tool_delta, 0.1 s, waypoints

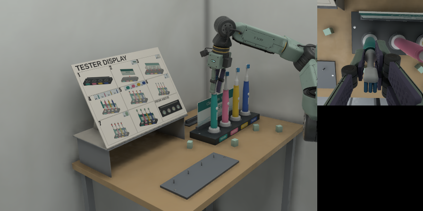R 207 373 1319, -13 99 11, 66 0 75, 14. Base. Camera 1442, -1 31 95, 100 4 0

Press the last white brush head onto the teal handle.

R500500503500500500486 B500500500
